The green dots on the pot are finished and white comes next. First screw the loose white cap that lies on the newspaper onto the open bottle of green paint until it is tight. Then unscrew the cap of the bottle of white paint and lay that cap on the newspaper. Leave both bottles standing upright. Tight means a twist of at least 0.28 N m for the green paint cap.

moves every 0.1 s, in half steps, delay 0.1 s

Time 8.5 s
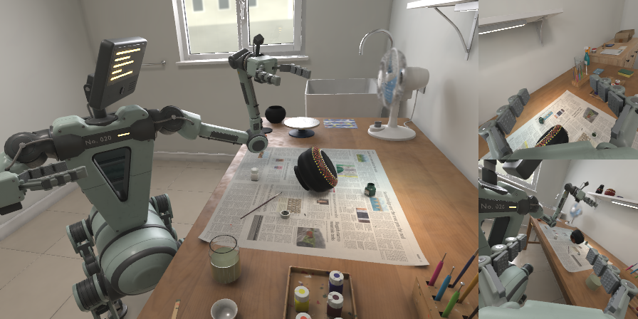C524 R402567400567507574574484434116e309623384 L536535459562518424422500437116e509605529

hold
L499506496501500502500
L497518490505498506492
L493536480510496512500
L491556471517496517460
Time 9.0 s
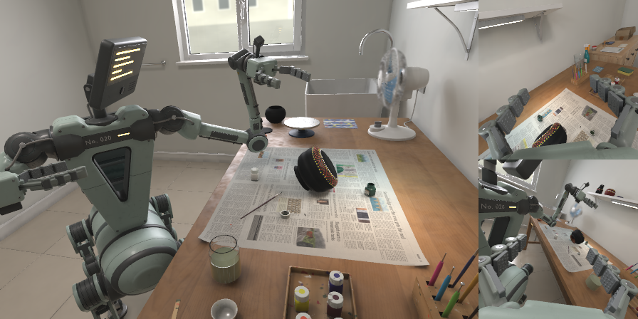C524 R402567400567507574574484434116e309623384 L536538458562522425423499436116e510605530

L489574465521494522460
L485584463521492525460
L482588466521492525460
L480588470522492523467
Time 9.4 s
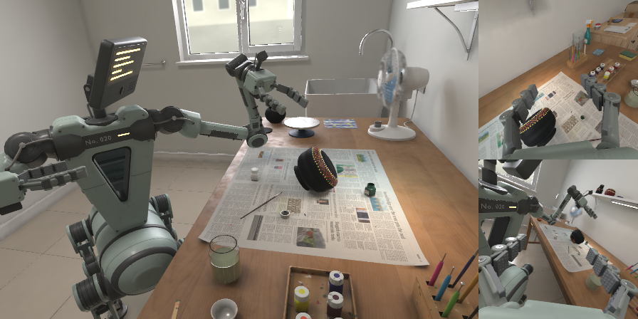C524 R402567400567507574574484434116e309623384 L533552451561540432426497433089e510601533

L477590472521492522500
L474590475521494522500
L475592479520494520500
L475590482518492519500e501462523
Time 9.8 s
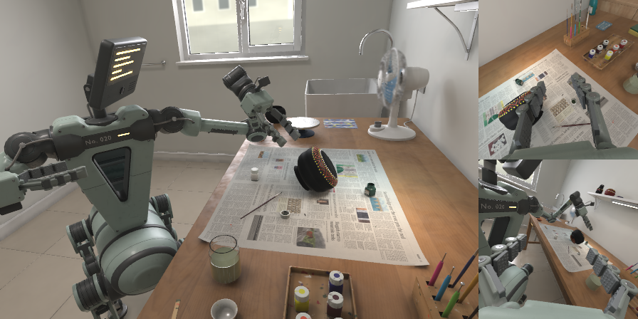C524 R402567400567507574574484434116e309623384 L528575444556562445432496427056e510597536

L472590482518492519500e503444531
L469590484517492517500e504434520
L471588488516492516500e505442506
L475586489516492516500e510494481
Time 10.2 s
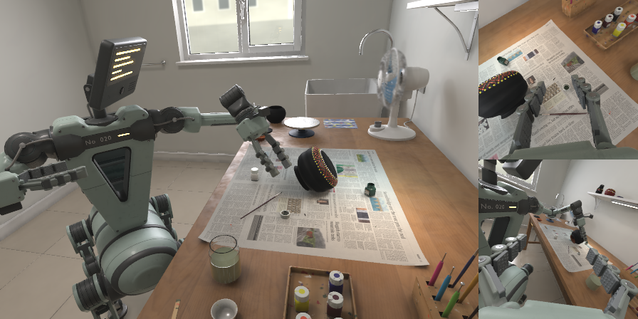C524 R402567400567507574574484434116e309623384 L522593441551574457437498422056e511585541

L481572487512494514500
L490556488508498509500
L498536491
L502518496
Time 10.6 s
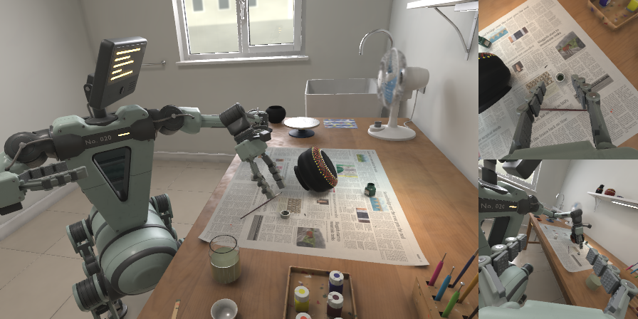C524 R403567400567507574574484434116e309623384 L518609438545582466441500419056e512588536

L503508497500500500500
hold
hold
L502500499500500500491
L505508496
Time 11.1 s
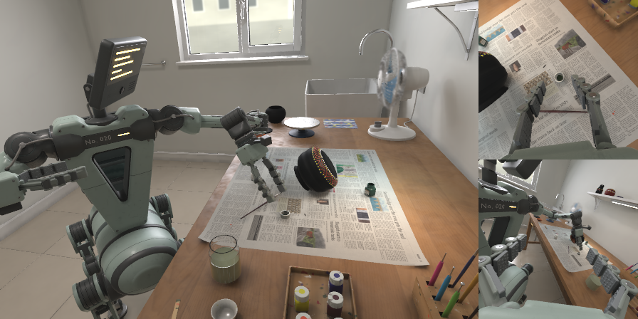C524 R402567400567507574574484434116e309623384 L519612438545583467441500419056e512590536

L508520494500500500486
L515536487
L521550485
L521548485
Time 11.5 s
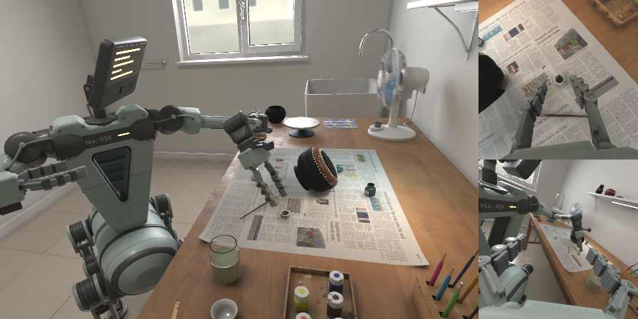C524 R402566400567507574574484434116e309623384 L521616436545583467441500419045e512591535

L518538487
L511524491
L506510495
L502502499
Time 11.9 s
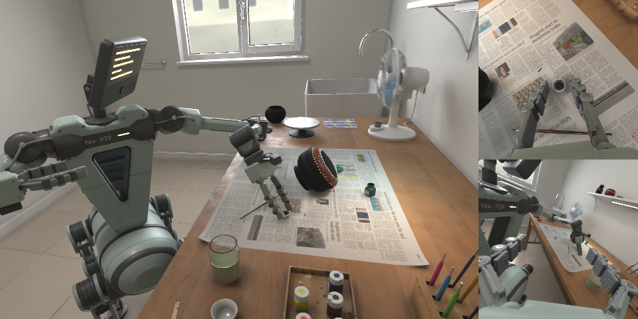C524 R403567400567507574574484434116e309623384 L524625433545583467441500419042e511595535

hold
L500500500500500500479
hold
L500502500
hold
L500500500
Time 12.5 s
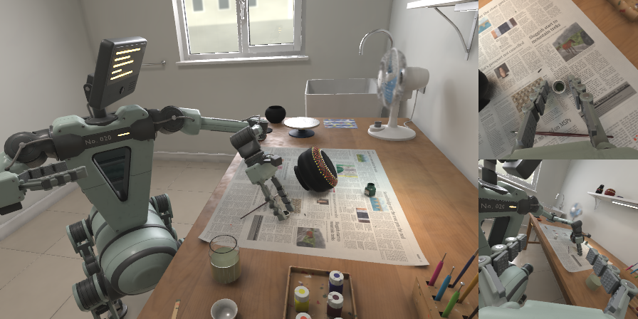C524 R402567400567507574574484434116e309623384 L525625433545583467441500419042e511595535

hold
hold
hold
hold
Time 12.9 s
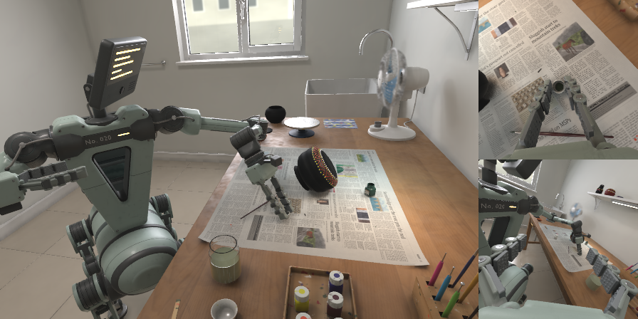C524 R402567400567507574574484434116e309623384 L525625433545583467441500419027e511595535

hold
R509492495504500502500 L500492500
R519480489509500505500 L499478498500498503500
R534464482518500509500 L493456498499496508500
R548452476525502511500 L488434495499494514500
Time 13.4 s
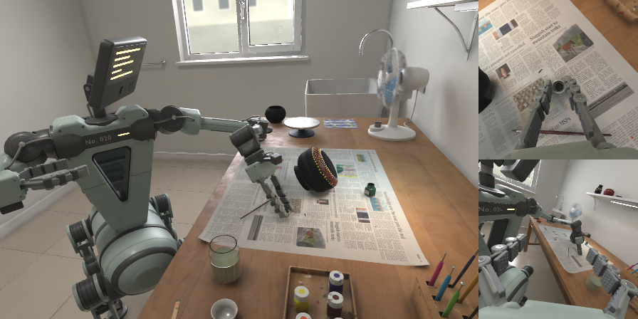C524 R405564398567505574574488434116e311622382 L525623433545583467441499419027e511595534

R555448472529502512500 L479416491500490521500e520502436
R558450472532502513468 L474406488500488528500e526478431
R560454475532504513500 L472404485499486533500e526456434
R559456480530506511460 L472406485497486534500e522446445
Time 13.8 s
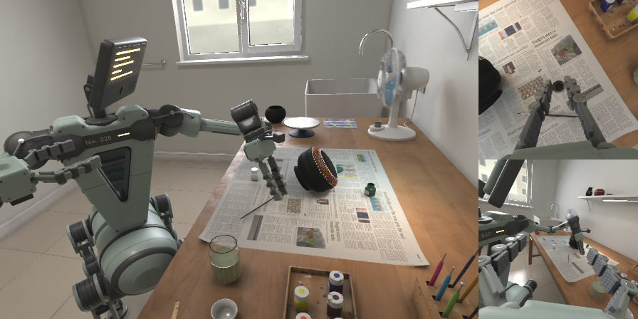C524 R416554393567496575574509434116e322617374 L520606431533589469448490415027e515594522

R558462482530506514460 L472410485497486534500e517444449
R560468484530506514460 L473414483497486534500e513444453
R561474488530506514460 L475418482497486534500e509446461
R560480491530508514460 L475424482497486534500e506446466
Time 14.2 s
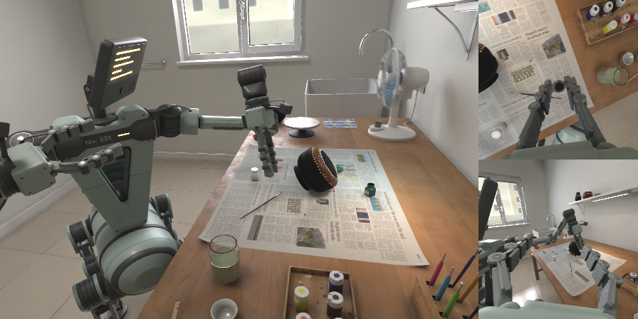C524 R429545389569487571571531436092e331613370 L514586428513595471462477410027e519582510

R559484495530508514469 L475430482497486534500e504448471
R558490498531508516500e509498498 L478436480497484534500e501456476
R558494501530508517500e517494496 L478442477497484534500e499462477
R559500502528506515500e520494496 L476446478499486533500e498462486
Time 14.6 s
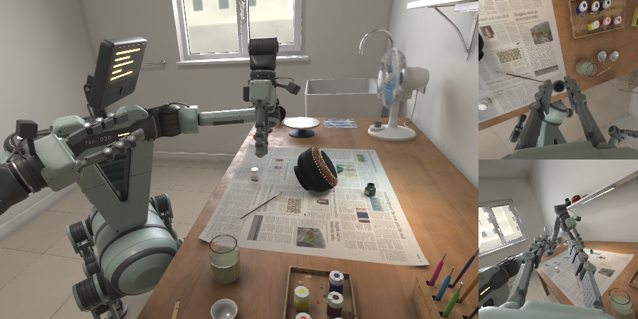C524 R441542388574481565564550442046e337610369 L509571424494595470477469408027e520571503

R560506507528508515500e515492496 L479452478499486533500e496462493
R559510511528508518500e512490495 L481456477497486534500e497466500
R558516516527508519500 L481460474497484534500e497476500
R559520518527508519500 L482466473497484534500e498488494
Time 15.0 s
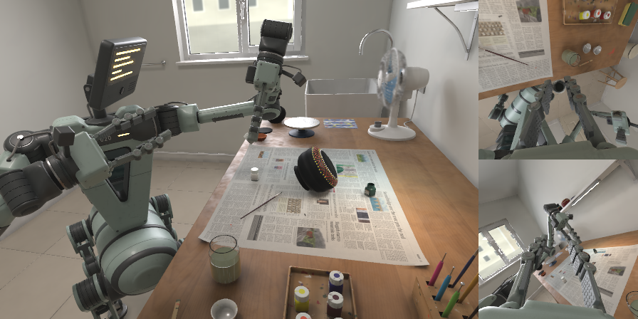C524 R454542389579477557554569452046e341609368 L504560419473591468497466406027e520562500

R558526519527508519500 L484472474497484534500
R558530522527508519500 L484476474497486534500
R559532526527508519500 L485480473497486534500
R554536527524506519500 L487486472497486531500
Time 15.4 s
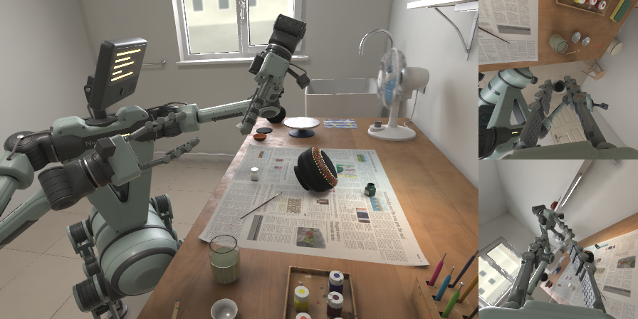C524 R469548394586479547539586468046e344605366 L500552413453579461519466408027e519561498

R545528522517504514500 L491492476498488525500
R534518519511504509500 L491494484500492518500
R523508512505502506500 L496496493499496511500
R511502507
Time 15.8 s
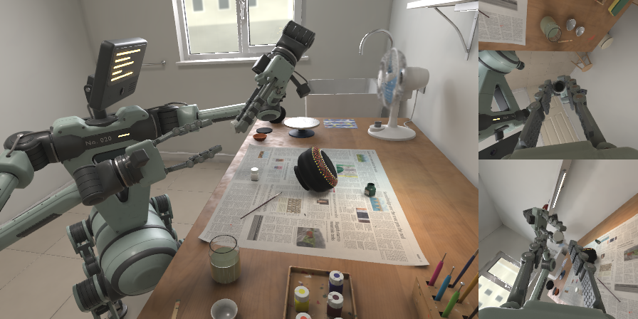C524 R479553399589482541529593478046e347598364 L498550408442569456533470410027e519564498

L500500500
hold
hold
hold
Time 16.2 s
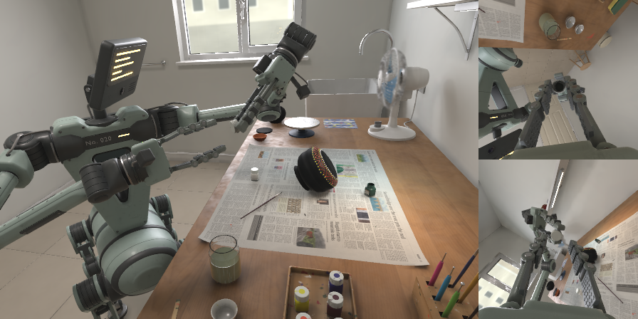C524 R481554400590483541527594480046e348597364 L497549407441567455534471411027e520564498

R508498504500500500493
R516494507
R523492512
R528490515
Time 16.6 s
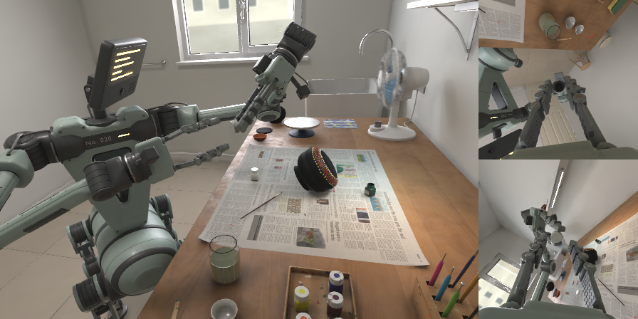C524 R483553401590483541527594480045e350596364 L497549407441567455534471411027e520564498

R526492512
R518496509
R509498505
R507500502
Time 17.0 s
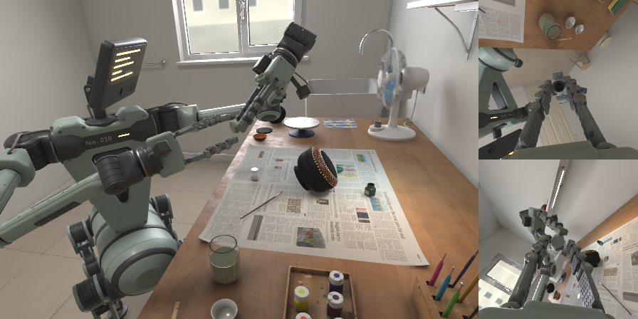C524 R488551404590483541527594480039e355593364 L497549407441567455534471411027e520564498

R503500500
R500500500500502500500
R500500500500502500477
hold
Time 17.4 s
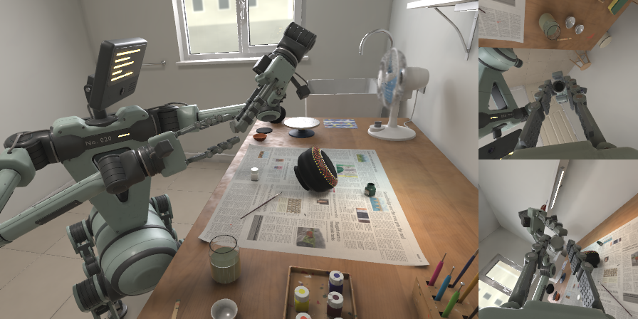C524 R489551404590483540527594479039e356592363 L497549407441567455534471411027e520564498

R501500502
hold
hold
hold
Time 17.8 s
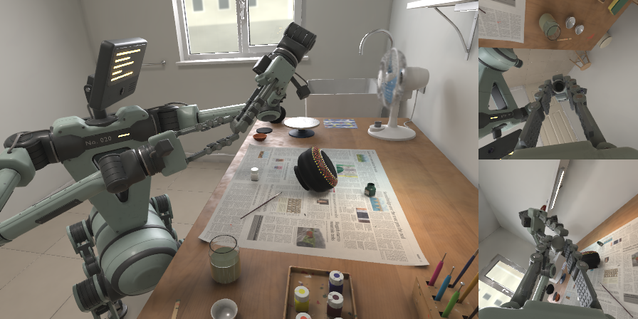C524 R489551404590483540527594479027e356591363 L497550407441567455534471411027e520564498

L500500500
hold
hold
hold
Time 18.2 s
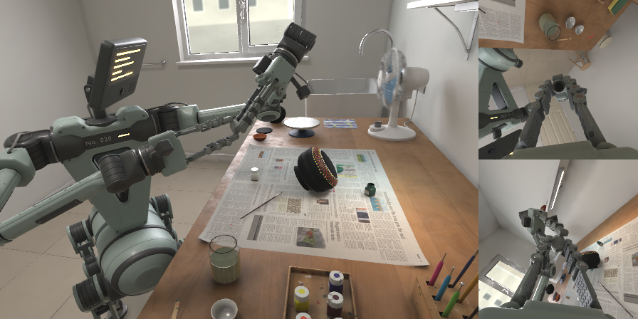C524 R489551404590483540527594479026e356591363 L497550407441567455534471411027e520564498

L500498500500500500519
hold
hold
hold
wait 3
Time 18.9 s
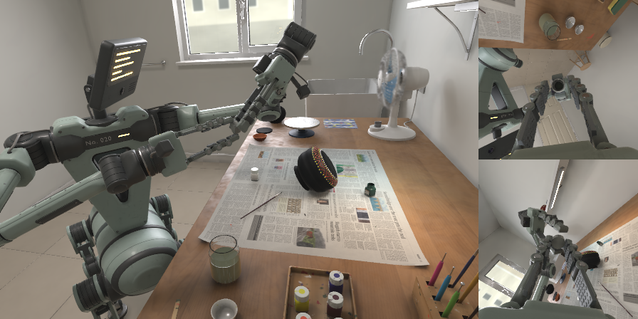C524 R489551404590483540527594479026e356591363 L497549407441567455534471411046e520564498

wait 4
R499500498 L503498503
R496500498 L509492508
R492502496498500501500 L519484513502498499500
R492508494493500501500 L530488514508498494500
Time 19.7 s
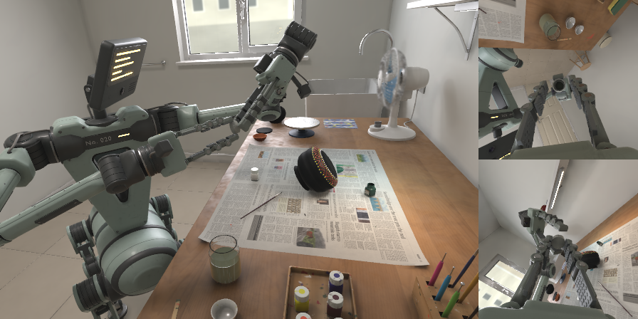C524 R489551404590483540527594479026e355592363 L498549408441567455534471411046e520564498

R496516493483500501500 L540498513514498486500
R505524493476502502500 L546512511520496480500
R510528497470502504500 L549520511523494478500e494462487
R516532497465502505500 L552524512526494475500e491454495
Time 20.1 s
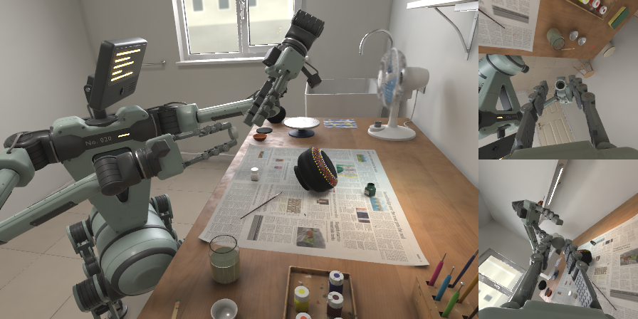C524 R488555402590489541526591468026e354591363 L507548411448576461534476409046e519559495

R516532497464502504500 L552526512525494474500e491456492
R515530496464500504500 L552530512525492474500e489460496
R513528497464500504500 L552532512524492472500e488456502
R512526498464498504500 L551532514525492471509e487458503
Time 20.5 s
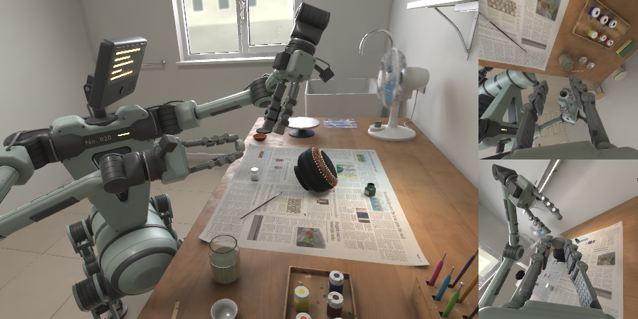C524 R491561402591501541523582448026e356586362 L517553413463589473535486407046e517549494

R513524497464498504500 L550532516524492472500e489464499
R513524497464496504500 L550534516524492472512e490474498
R512524498464494504500 L550536516524492472500e492480494
R509524498464494504500 L550538516524492472500e492480496
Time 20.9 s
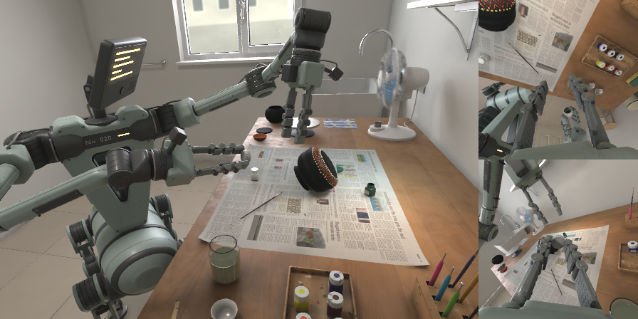C524 R494567401590515541522565427026e359582362 L528560417483598489538496408046e514542493

R509522498464494504500 L550540516522492471500e490476501
R509520498467492504500 L549540519521494472500e488474502
R507520499467490504500 L549540519521494472500e490478498
R507520499465490505500 L549542519521492472500e495490494
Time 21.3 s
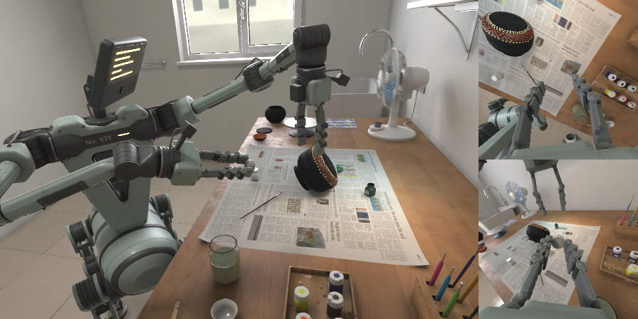C524 R496572401587530540525541413026e362577363 L541570421507599509544505410058e512537493

R507516499465488505500 L548544520520492470500
R506516500467488504500 L548548523520492470500
R504514499467486504500 L548548523520494470500
R504514499468486506500 L546550521520494470500
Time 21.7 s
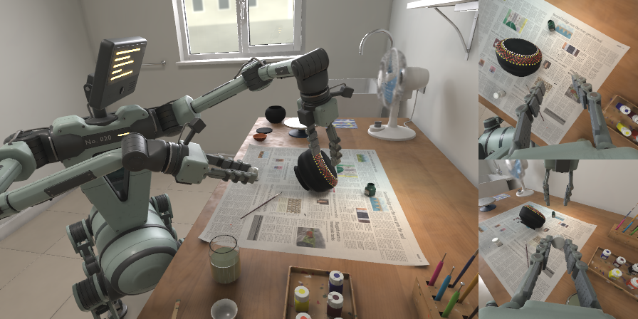C524 R498576401582543538533519407026e367573364 L552580426528593525551508414058e512536491

R502514499468486506500 L546552521520494470500
R502512499468484506500 L548552523520494470500
R502510499468482506500 L547554525518494469500
R501510502470482507500 L546556524518494469500
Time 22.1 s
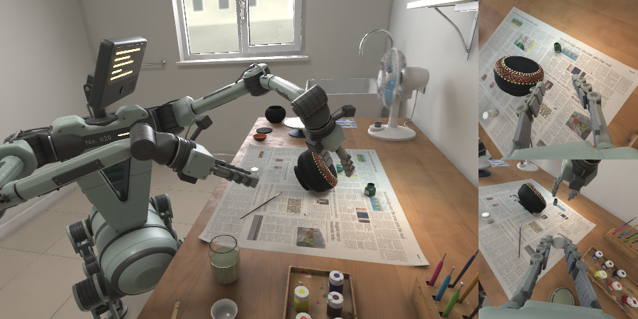C524 R498579400576555534543497410026e371568365 L562591431546580540557509418058e513540489

R501510502471482506500 L545556525518494469500
R500506500471480506500 L546558527518494469500
R498506501472478508500 L544560528518496469500
R497506500472478508500 L543560526518496469500e506548476
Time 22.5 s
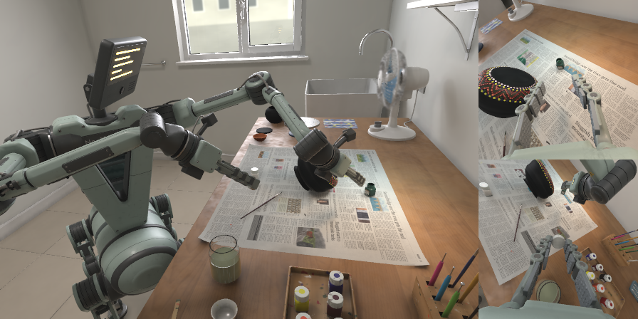C524 R498581400568566531556480420026e376563368 L573604437560560553562506422058e514546484

R497506500472478508500 L543560526516498469500e509558479
R496504501474478509500 L540554526512498474500e508556488
R496502501475478508500 L533540524509498482500e506546495
R496500501480482507500 L524524519505500491500e507534505
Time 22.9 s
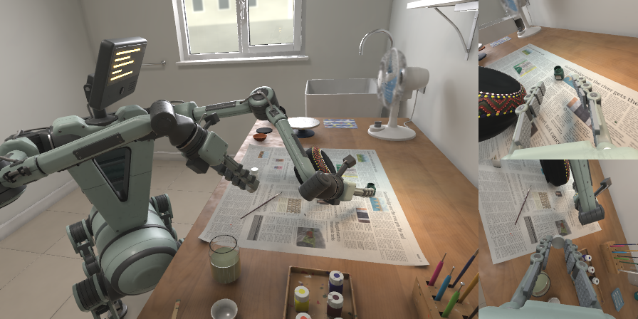C524 R498582400560575528569470434026e381558371 L581616442569540560565502424058e516558479

R498500501485488504500 L513512513
R500500500493494501500 L505504506500500500500
R500502500497498500500
R499500498
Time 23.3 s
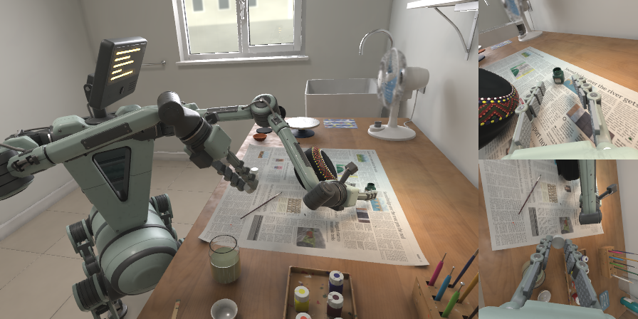C524 R497582401553581524578465448026e384556373 L586620445571534561565500424058e516562480

hold
L500500500
R500500500 L505502503500500500490
L511508509
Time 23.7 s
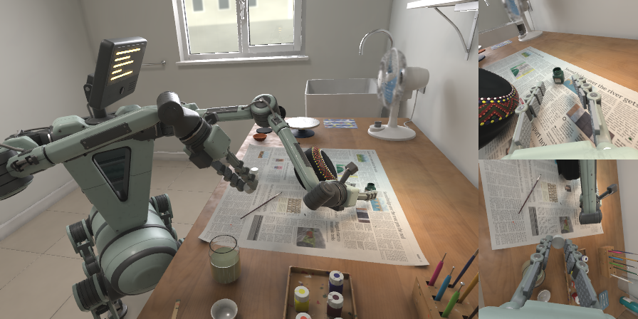C524 R497582401553581524578464448026e383555373 L586620445571534561565500424058e516562480

L521516519500500500486
L532522528
L534524531e507522520
L532520528e506526523
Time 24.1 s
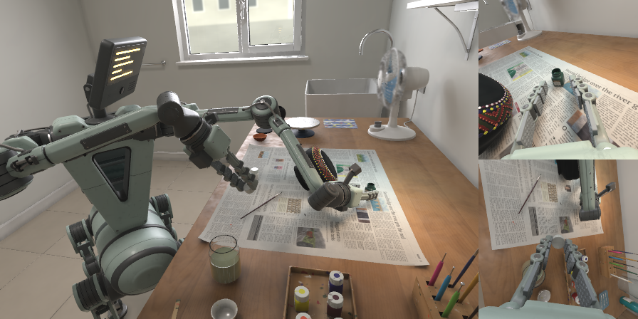C524 R497582401553581524578464448026e383555373 L590623449571534562565500424043e517564482

L524514519e503514516
L513506513
L505502506
L501502502
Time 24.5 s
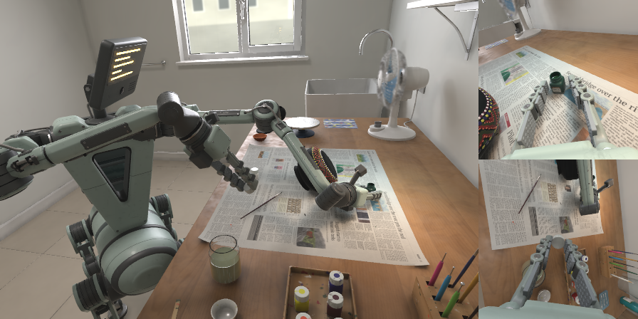C524 R497582401553581524578464448026e383555373 L595626454571534562565500424044e518568485

hold
L499500498500500500470
L500500500
hold
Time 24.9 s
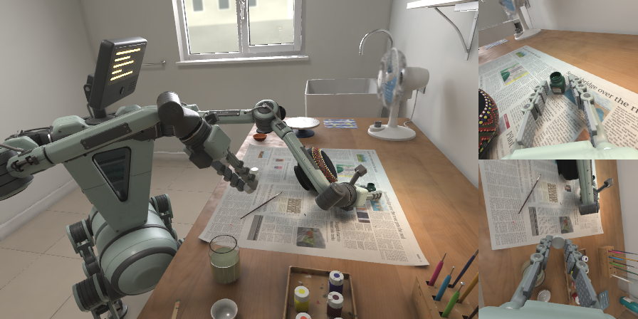C524 R497582401553581524578464448026e383556373 L596627454571534562565500424044e518568485

hold
hold
hold
hold
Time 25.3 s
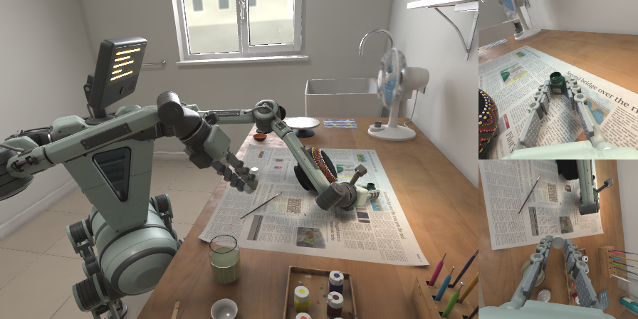C524 R497582401553581524578464448026e383556373 L596627454571534562565500424028e518568485

hold
hold
hold
R498500501497496503500 L500492500
R498500501493490504500 L497484497500502500500
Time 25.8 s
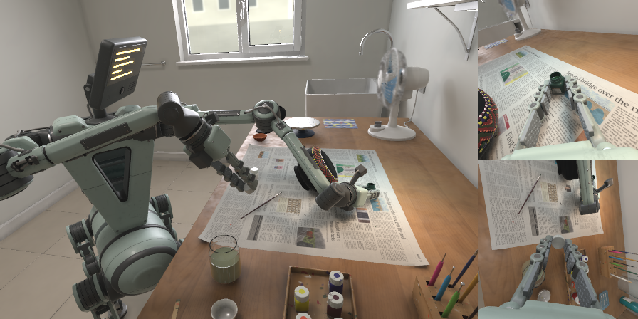C524 R497582401553581524578464448026e383556373 L596627454571534562565500424028e518568485

R496498501487484506500 L486474486500506500500
R493498501484478509500 L471470475500512500500
R493496504479476510500 L452472459500520500500
R491496502479474510500 L437480446500526500500
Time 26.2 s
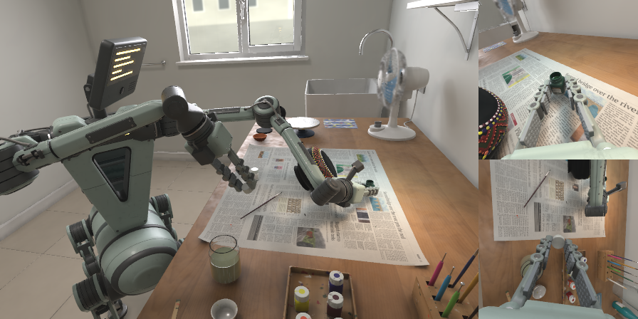C524 R496582401547586522585464461026e386553375 L592622451574534557561500421028e518565487

R491494502479472510500 L427482441500528500500
R490494501481472511500 L426484442500530500500
R488494505482472513500 L424484444500530500500e497478503
R488492505482472513500 L422484445502530499500
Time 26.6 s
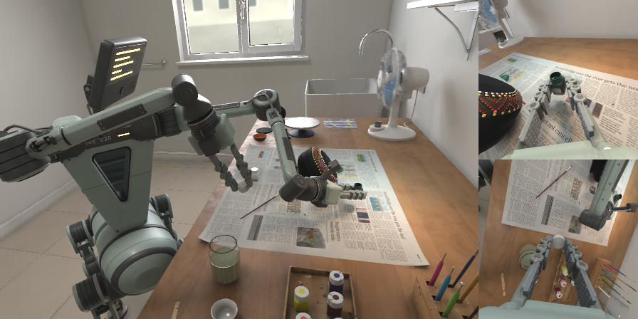C524 R494581401536592517593467485026e391549380 L577617439585534539542499409028e519560491

R488490502483472511500 L419484448502530499500
R487490503483470511500 L418484452500532500500
R486490502485470513500 L416486453501532502500
R486488502486470514500 L415484454501530502500e494478487
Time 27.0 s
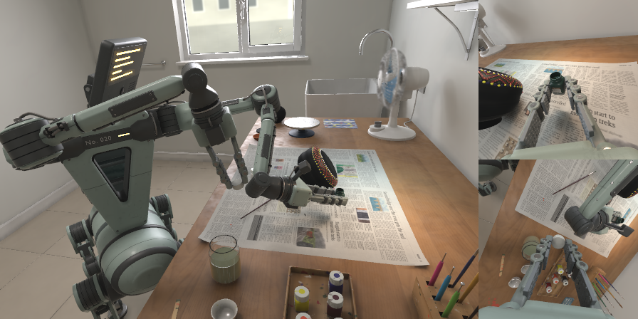C524 R491579402524596512596475511026e396545385 L559614427592534518519499402028e518557492

R485488504487470513500 L413484455500530500500
R483486504487470513500 L413484458500532500500
R483484504489470515500 L411484462500532500500
R484484503490470516500 L409484467500532500500e492486481
